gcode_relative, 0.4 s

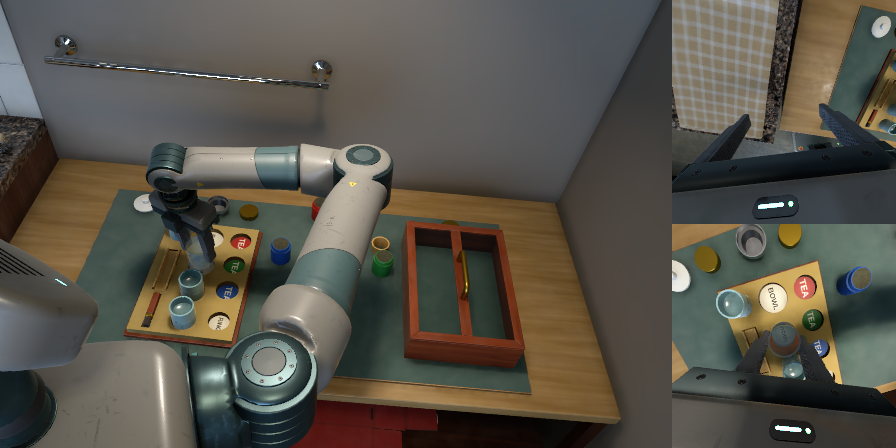R 579 -180 83, 10 -10 -99, -71 -70 1, 53. L 648 275 280, 0 0 -100, 0 -100 0, 128. Base. Camera -227 -185 1015, 64 -24 -73, -27 -96 8

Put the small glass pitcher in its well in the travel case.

T1 G91 G1 X-0.4 Y-1.2 Z-1.2 A0.0 B0.0 C0.0 S42.8
